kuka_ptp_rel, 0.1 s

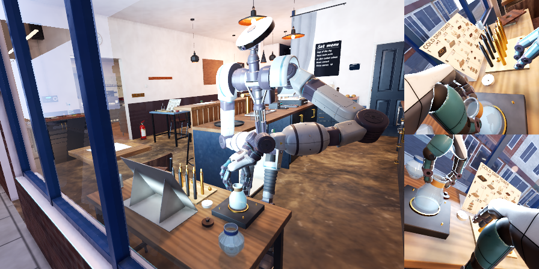R joints -2 13 -56 126 -53 -91 67, 342 31 820, 24 -9 -97, 91 -33 26, 119, tips 21 -14 152, 30 130 154, 6 130 155. L joints 39 58 -56 120 53 -48 2, 504 152 860, 1 -2 -100, -61 80 -2, 37, tips 22 -28 153, 34 -86 154, 9 -86 154. Torso joints 554. Base. Camera 1310 658 1338, -73 -65 -22, -65 76 -6

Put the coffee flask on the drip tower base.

L: PTP_REL {A1 -0.12, A2 -0.02, A3 -0.05, A4 -0.15, A5 -0.07, A6 0.19, A7 -0.10}
L: GRIP(22.4)
